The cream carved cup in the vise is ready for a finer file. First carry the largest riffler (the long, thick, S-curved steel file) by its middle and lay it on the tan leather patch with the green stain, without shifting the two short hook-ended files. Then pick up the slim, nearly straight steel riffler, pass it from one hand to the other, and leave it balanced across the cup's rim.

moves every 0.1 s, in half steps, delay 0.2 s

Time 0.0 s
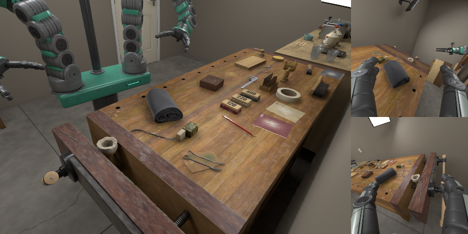C536 R379580405593526476470524408126t500425646i512574647m488574647e293529472 L500570497468512406407476528126t500575645i512426647m488426647e490509581

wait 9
R504500500
R518504500498498504500t500506500i500494500m500494500
R538510500496498508500t500512500i500489500m500489500
R562514498494496512500t500511500i500489500m500489500
R580518498492496516500t500509499i500490499m500490499
R596524498492496520500t500507500i500489500m500489500
R604526496490496522500t500506500i500489500m500489500
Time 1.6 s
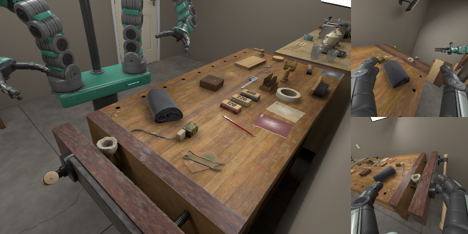C536 R392583405592533478471518406106t500438646i512561647m488561647e300527467 L500570497469512406407476528126t500575645i512426647m488426647e490509581

R608526496490496522500t500506500i500488500m500488500
R610526498488496524500t500506500i500489498m500489498
R608526498488496524500t500507500i500489493m500489493
R610524496488496522500t500508500i500488487m500488487
R610524496488496522500t500509498i500488486m500488486
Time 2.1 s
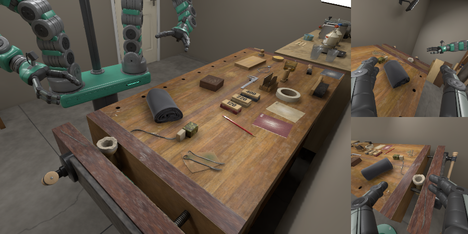C536 R417589404585548478473505404081t500446646i512545646m488545646e322522455 L500570497469512406407476528126t500575645i512426647m488426647e490509581

R610526498488494522500t500509494i500489491m500489491
R610526494488496522500t500509491i500489496m500489496
R610528496488496522500t500510488i500490499m500490499
R608534498488496524500t500511489i500488499m500488499
R606540498488496524500t500509493i500494500m500494500
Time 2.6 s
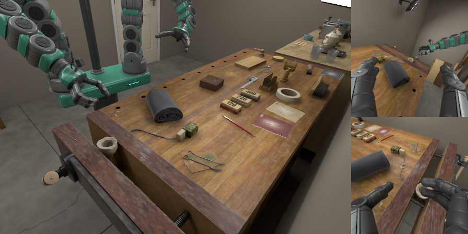C536 R448597403574563478480490403044t500463637i512524631m488524631e355515446 L500570497469512406407476528126t500575645i512426647m488426647e490509581

R604550496488494522500t500507497i500495500m500495500
R598556498488494522500t500506499i500496500m500496500
R586558498488496520500t500505500i500497500m500497500
R574556498490496518500t500507500
R558546500492498514500t500506500
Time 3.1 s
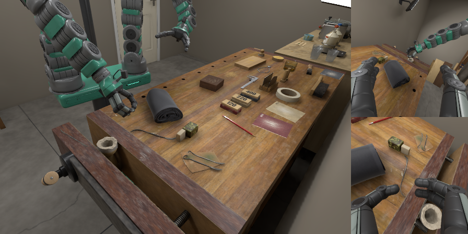C536 R471609403562575476488478403025t500474629i512516631m488516631e394514447 L500570497469512406407476528126t500575645i512426647m488426647e490509581

R542534498494498510500t500506500
R524516498t500505500
Rt500502499i500498499m500498499
Rt500502500i500499500m500499500
Ri500501500m500501500
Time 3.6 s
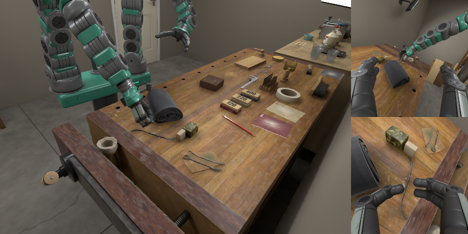C536 R483618402555579473493473404015t500482630i512515631m488515631e410518449 L500570497469512406407476528126t500575645i512426647m488426647e490509581

R500504500i500501500m500501500
R508516496
R516532492
R516544492
R512548494
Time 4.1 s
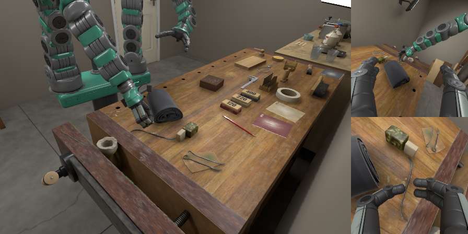C536 R484620402555579473493473404014t500484630i512515630m488515630e411521447 L500570497468512406407476528126t500575645i512426647m488426647e490509581

R508538498
R504528500
R500516500
R500508498
hold
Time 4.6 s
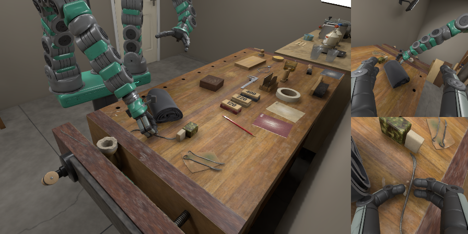C536 R486629401556579474492473404013t500485629i512515630m488515630e413527442 L500570497468512406407476528126t500575645i512426647m488426647e490509581

hold
Rt500502501i500497500m500497500
Rt500505500i500495500m500495500
hold
Rt500504500i500495500m500495500
Rt500503501i500495500m500495500
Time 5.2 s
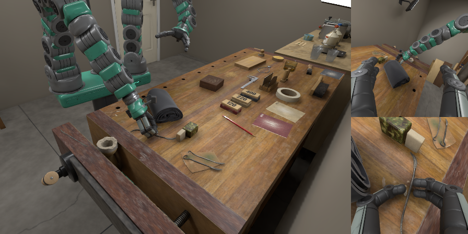C536 R486630401555579474493473404006t500488629i512511631m488511630e413527442 L500570497468512406407476528126t500575645i512426647m488426647e490509581

Rt500503501i500495500
Rt500504500i500495500m500495500
Rt500504500i500495500
Rt500504500i500495500m500495500
R500506502500500500500t500500499i500500499m500499500
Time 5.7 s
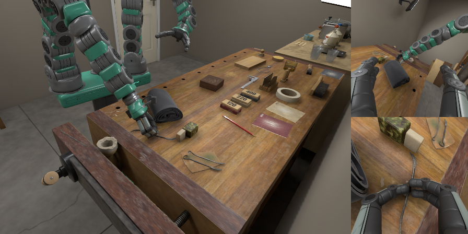C536 R486630400555579473492472404000t500492630i512505631m488509630e413527442 L500570497468512406407476528126t500575645i512426647m488426647e490509581

Rt500502497i500499498m500497498
Rt500505495i500497497m500495497
R500504502
R498496502t500505497m500494498
R498488502
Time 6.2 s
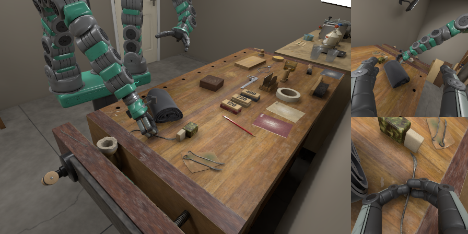C536 R486630400555579473493472404000t500493629i512503629m488510630e413527442 L500570497468512406407476528126t500575645i512426647m488426647e490509581

R500480500t500504498
R502476498t500502499i500499500m500496499
R508464496i500500501
R516454492498502500500m500497499
R530444486498504500500i500499499
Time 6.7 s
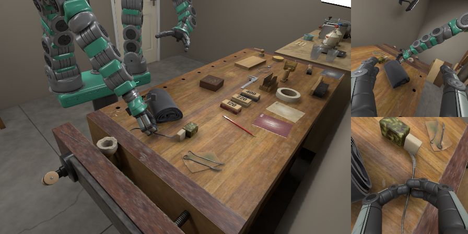C536 R486625400555579473492472404000t500493629i512502630m488509631e414523445 L500570497468512406407476528126t500575645i512426647m488426647e490509581

R546440476498504500500m500497498
R562448470498504502500
R572466464496504502500t500503498m500496498
R580484462496504500500t500504498
R582496458498504498500i500498499m500495498
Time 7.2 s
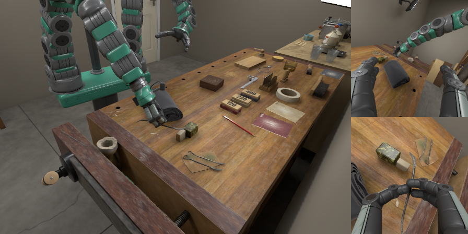C536 R498612395553579470490470405000t500493630i512502630m488509631e427521454 L500570497469512406407476528126t500575645i512426647m488426647e490509581

R584502458498504498500t500505497m500495497
R582508460498504500500i500497498m500494497
R582514460496504500500t500506496i500497498m500493496
R578524460
R568530464
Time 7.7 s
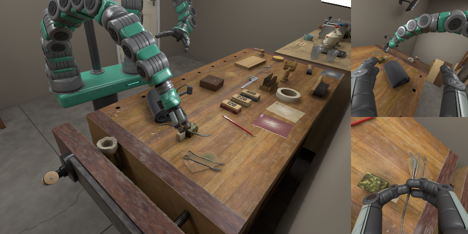C536 R522612384550580466486468406000t500493630i512502629m488509631e441535447 L500570497469512406407476528126t500575645i512426647m488426647e490509581

R556536468
R540536474
R528526480
R516516488t500505497i500498499m500494497
Rt500503498i500499500m500495498
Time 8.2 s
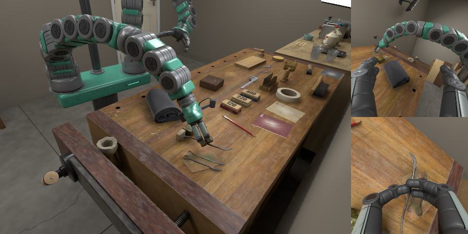C536 R535621377550579465486468406000t500493630i512502629m488509631e448551434 L500570497469512406407476528126t500575645i512426647m488426647e490509581

Ri500499500m500496498
hold
R500502498
R506514496i500500499
R512528494500502500500
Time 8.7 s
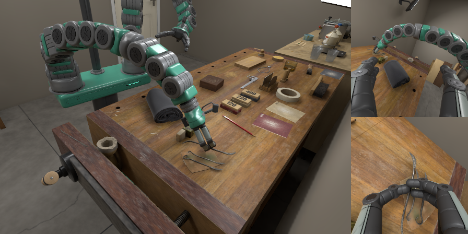C536 R536621376551579465486468406000t500493630i512502630m488509631e448552434 L500570497468512406407476528126t500575645i512426647m488426647e490509581

R512534494
R506530496
R500516498
hold
hold
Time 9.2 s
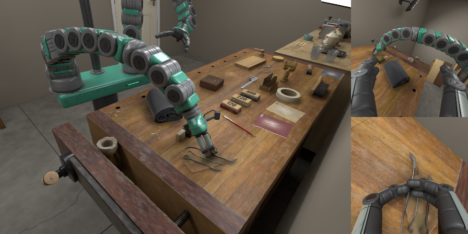C536 R538628375551579465485468407000t500493630i512503630m488509631e450557432 L500570497468512406407476528126t500575645i512426647m488426647e490509581

hold
Rt500502499i500499500m500497498
Rt500501500m500499500
Rt500499500i500501500m500501500
Rt500498500i500502500m500502500
Rt500497500i500503500m500503500
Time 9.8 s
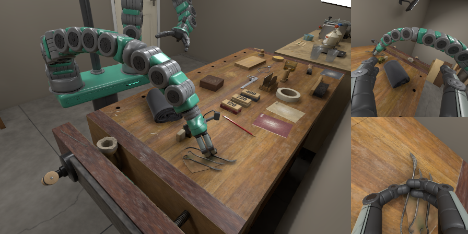C536 R538628375551579465485468407000t500493630i512503630m488509631e450557432 L500570497468512406407476528126t500575645i512426647m488426647e490509581

Rt500493500i500510500m500507500
R500502500i500510501m500505500
Rm500502500
hold
hold
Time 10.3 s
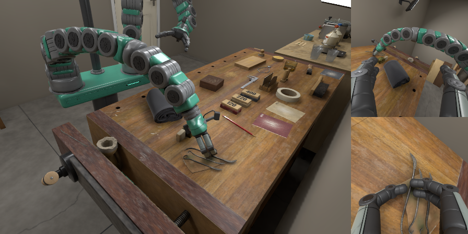C536 R538628375551579465485468407011t500486630i512513631m488515631e450557432 L500570497468512406407476528126t500575645i512426647m488426647e490509581

R500498500t500499500
R500488500
R498476500
R486460502
R470450504
R448440506
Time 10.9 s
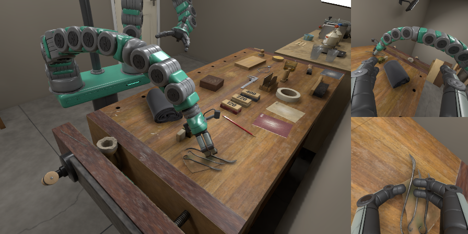C536 R537625375551579465485467407013t500485630i512514631m488514631e449553433 L500570497468512406407476528126t500575645i512426647m488426647e490509581

R432434508
R414444512502502502500
R404454512504504504500
R396470514508508508500
R394486514514512514500
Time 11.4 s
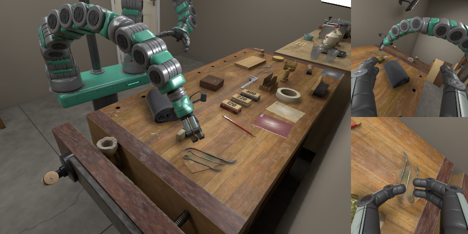C536 R520610377551578464484468407013t500484630i512514631m488514631e438533443 L500570497468512406407476528126t500575645i512426647m488426647e491509581

R392496514516514516500
R392496514514514516500
R390500514516514516500
R392502514516514516500
R392500512514514516500
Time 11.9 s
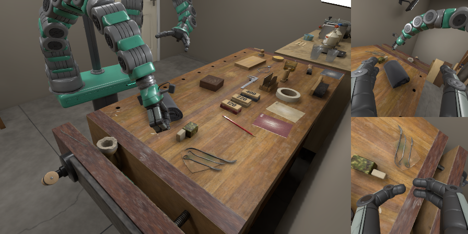C536 R491606381539586468477476406013t500484630i512514631m488514631e427521449 L500570497468512406407476528126t500575645i512426647m488426647e491509581

R390500512516514516500
R392502512516514516500
R392500512516514516500
R390500512516514516500
R392502512516514516500
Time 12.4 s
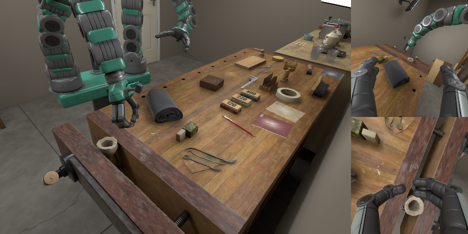C536 R460606385523594477466485407013t500484630i512514631m488514631e416513451 L500570497468512406407476528126t500575645i512426647m488426647e490509581

R392504510514514516500
R392506512514514516500
R392516512516514516500e474498492
R396528510516516516500e478508484
R410542510516514514500e486516476
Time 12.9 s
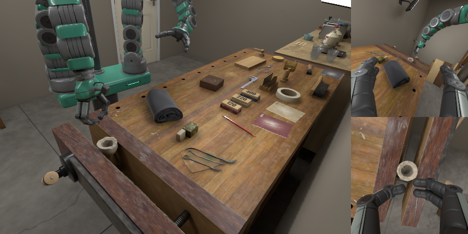C536 R431608389509599487456492411013t500484630i512514631m488514631e406510451 L500570497468512406407476528126t500575645i512426647m488426647e490509581

R426548508514512512500e490522472
R448544506510508510500e496522476
R464536504506506508500e500518482
R482520502504504506500
hold
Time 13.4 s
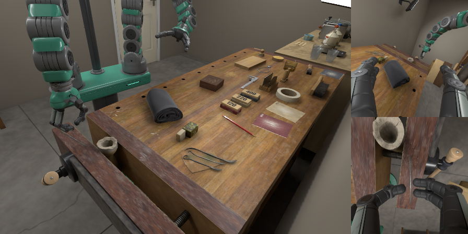C536 R414618391500600496448497414013t500484630i512514631m488514631e403514445 L500570497468512406407476528126t500575645i512426647m488426647e490509581

hold
hold
R498518500 Lt500494500i500506500m500506500
R498536500 Lt500489500i500511500m500511500
R498546502 Lt500488500i500512500m500512500
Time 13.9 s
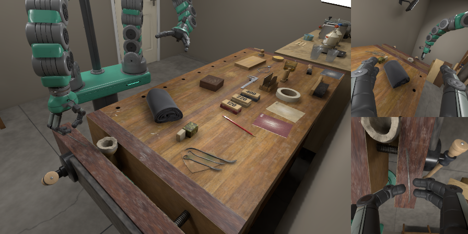C536 R413620391498600497447497415013t500484630i512514631m488514631e404515444 L500570497468512406407476528126t500575645i512426647m488426647e490509581

R500544502 Lt500490500i500511500m500511500
R500538500 Lt500493500i500511500m500511500
R500528500 Lt500495500i500511500m500511500
R500514500 Lt500495500i500511500m500511500
R500504500 Lt500494500i500511500m500511500
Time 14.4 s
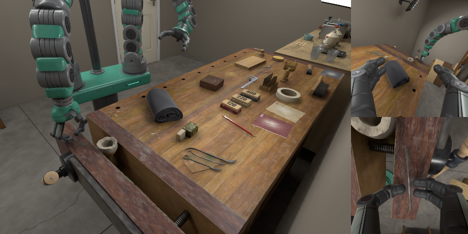C536 R412631391498600498447497415013t500484630i512514631m488514631e405521441 L500570497468512406407476528095t500558646i512446647m488446647e490509581

Lt500492500i500511500m500511500
Lt500491500i500512500m500512500
Lt500491500i500512500m500512500
Lt500491500i500512500m500512500
Lt500492500i500512500m500512500
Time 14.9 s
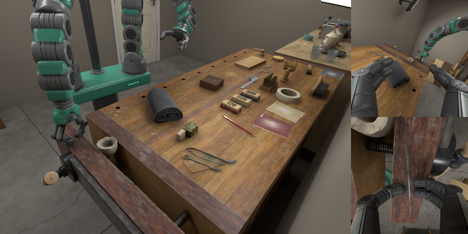C536 R412631391498600497447497415012t500485629i512514631m488514631e405521441 L500570497468512406407476528070t500548646i512461647m488461647e490509581

Ri500501500 Lt500492500i500507500m500507500
Rt500499501 Lt500489500i500506500m500506500
Rt500501501i500498500m500498500 Lt500488500i500504500m500504500
Rt500504501i500495500m500495500 Lt500488500
Rm500495500 Lt500495499i500506499m500506499
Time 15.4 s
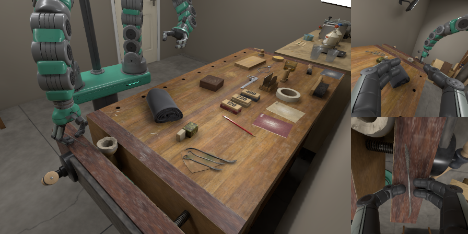C536 R412631391498600497447497415012t500485629i512515631m488514631e405521441 L500570497468512406407476528043t500534646i512475647m488475647e490509581

Rt500504501i500495500m500495500 Lt500498500i500501500m500501500
Rt500503500i500495500m500495500 Lt500497500
Rt500503500i500495500m500495500 Lt500497500
Rt500503500i500496500m500496500 Li500499500m500499500
Rt500499500i500499500m500499500
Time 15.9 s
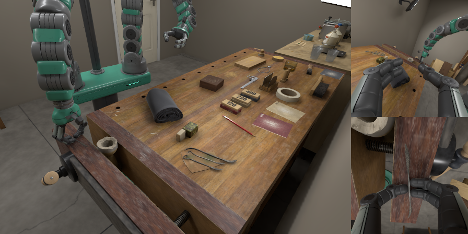C536 R412631391498600497447497415000t500490629i512507631m488507631e405521441 L500570497468512406407476528030t500525646i512478647m488478647e490509581

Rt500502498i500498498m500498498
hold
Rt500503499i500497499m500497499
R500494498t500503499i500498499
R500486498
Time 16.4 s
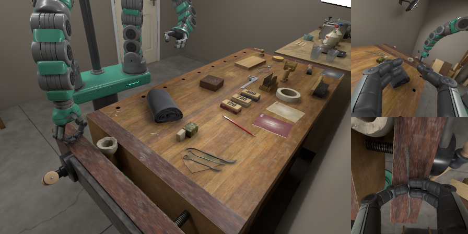C536 R412631391498600497447497415000t500490629i512506630m488506630e405521441 L500570497468512406407476528030t500524646i512477647m488477647e490509581

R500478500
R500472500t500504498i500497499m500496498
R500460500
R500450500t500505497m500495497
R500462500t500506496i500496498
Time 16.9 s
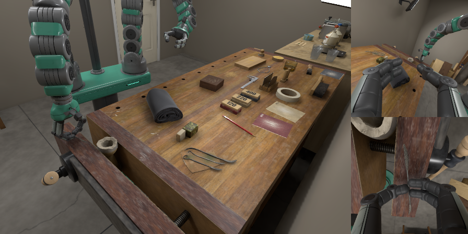C536 R412623391498600497447497415000t500492628i512504630m488504630e404517443 L500570497468512406407476528030t500524646i512477647m488477647e490509581

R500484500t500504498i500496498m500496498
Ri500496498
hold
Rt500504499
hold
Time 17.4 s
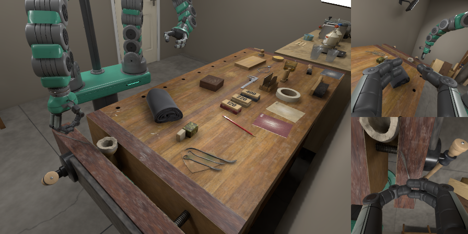C536 R412620391498600497447497415000t500494627i512502629m488502629e403515444 L500570497468512406407476528030t500524646i512477647m488477647e490509581

R498506500500494500500t500501499i500499499m500499499
R496516500500486500500t500495500i500506500m500506500
R496524500500480500500t500491502i500511501m500511501
R496526500500480500500t500491502i500511501m500511501
R496526500500480500500
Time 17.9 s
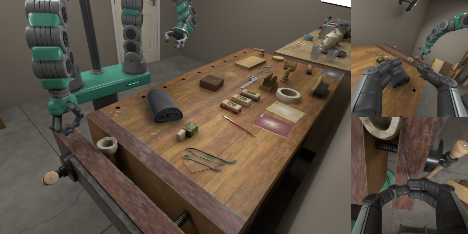C536 R412623391498600497455497411000t500491628i512507629m488507629e403516443 L500570497468512406407476528030t500524646i512477647m488477647e490509581

R496526500498482500500
R498524500
R500522500500496500500
R500520500
R500516500
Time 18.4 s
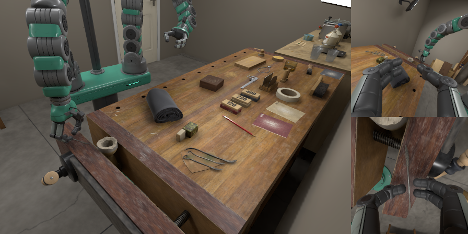C536 R411630391498600497466497406013t500485629i512515630m488514630e402518440 L500570497468512406407476528030t500524646i512477647m488477647e490509581

R500510500
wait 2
Rt500502501i500499500m500499500
Rt500505501i500495500m500495500
hold
Rt500504500i500495500m500495500
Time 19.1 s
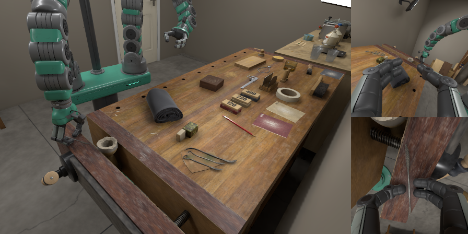C536 R411631391499600497466497406009t500487629i512513630m488513630e403519440 L500570497468512406407476528030t500524646i512477647m488477647e490509581

Rt500503500i500495500m500495500
Ri500495500m500495500
R500502500t500503501i500495500m500495500
Rt500499500i500500499m500500499
R500502500t500501498i500499498m500499498
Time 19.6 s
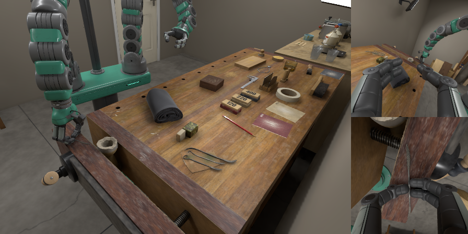C536 R411631391498600497466496406000t500491629i512507631m488507631e403519440 L500570497468512406407476528030t500524646i512477647m488477647e490509581

R500496500
R500488500t500503499i500498500m500497500
R500478500i500498500m500497500
R500472500t500503499i500497499m500497499
R500460498t500504498i500496498m500496498
R500450500t500505497
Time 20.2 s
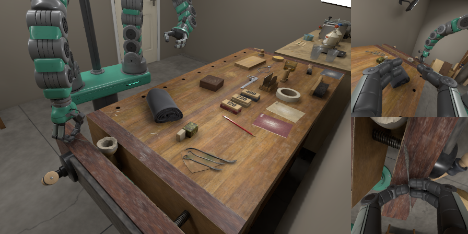C536 R411628391498600497466496406000t500491629i512507630m488507631e402517441 L500570497468512406407476528030t500524646i512477647m488477647e490509581

R500460500i500496498m500495497
R500482500t500506497i500495498
Rt500506496i500495497
hold
hold
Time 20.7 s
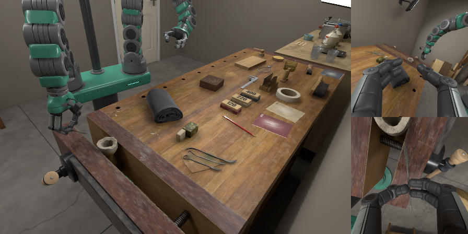C536 R411620391499600497466496406000t500491629i512506630m488507631e401513444 L500570497468512406407476528030t500524646i512477647m488477647e490509581

R506492500504502494500 L494502486502500502500
R514482502510504486500 L486506470506498504500
R518476502512504480500 L476510450512496508500
R520476504514504480500 L468512434516494510500
R522476502514506480500 L460514418518494512500e462490452
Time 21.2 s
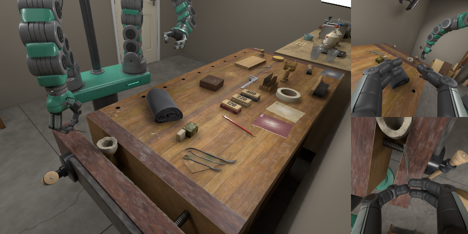C536 R414617391507600502464504407000t500491629i512506630m488507631e396511441 L497571491469515406408472526030t500524646i512477647m488477647e488509577

R524478502514506480500 L452516410520492512500e462490448
R526480504514506478500 L444516410522492512500e462492452
R526484504512504480500 L440516412522492514500e466494458
R526486504512504480500 L436518416522492514500e472496458
R526488504514504480500 L434520420522492514500e474498456
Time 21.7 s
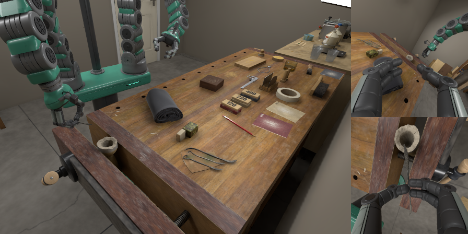C536 R420611393525596513462522410000t500491629i512506630m488507631e386510434 L484576468472528408410458515030t500524646i512477647m488477647e480507565

R526488504514506480500 L430520424522492514500e476498456
R526488504514506480500 L426518426520492514500e480500454
R528486506512504480500 L422518430520492514500
R530488506512504480500 L420522430522492514500
R530490504514506480500 L420524428522490514500
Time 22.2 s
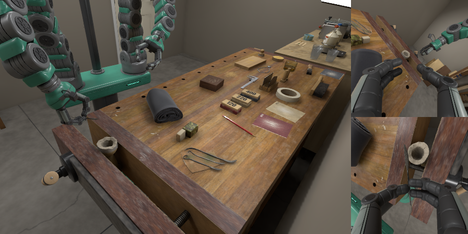C536 R427608394540589522463537415000t500491629i512506630m488507631e379512428 L468581450472540413416446502030t500524646i512477647m488477647e475507552

R532490504514506480500 L422528426522490514500e478506422
R532490504514506478500 L426534426522492514500
R530492504514506478500 L436542424522492514500
R530492504514504480500 L446544424522492514500
R532492506512504480500 L460546430520492512500
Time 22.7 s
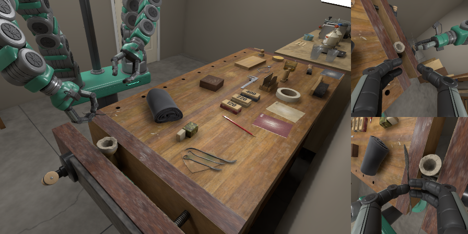C536 R437605395559575530468555423000t500491629i512506630m488507631e372516422 L446590429471555421425436483030t500524646i512477647m488477647e470510531

R530492504512504480500 L472538442514492508500
R524494504510504484500 L482534456510494506500
R516496502508504490500 L490520472506496504500
R506496502504502494500 L496510486
hold
